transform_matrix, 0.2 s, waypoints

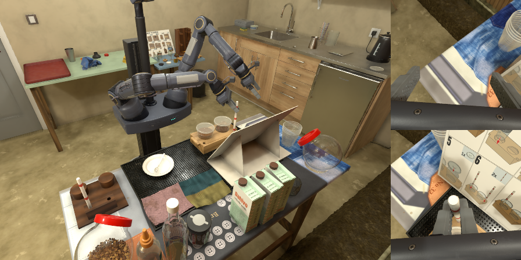R 547 243 199, 48 49 -73, 71 -70 0, 11. L 476 473 207, 47 47 -74, 70 -71 0, 104. Base. Camera 1276 -491 782, -68 45 -58, 55 84 0
right matrix: 0.514 0.711 0.480 0.547 0.519 -0.703 0.486 0.243 0.683 -0.001 -0.730 0.199; gripper: 0.011
left matrix: 0.530 0.703 0.473 0.476 0.523 -0.711 0.470 0.473 0.667 -0.002 -0.745 0.207; gripper: 0.104
base: 0.000 0.000 0.000

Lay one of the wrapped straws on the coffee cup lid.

right matrix: 0.514 0.710 0.480 0.547 0.519 -0.704 0.486 0.243 0.683 -0.001 -0.730 0.193; gripper: 0.008
left matrix: 0.531 0.703 0.473 0.476 0.523 -0.711 0.470 0.473 0.667 -0.002 -0.745 0.206
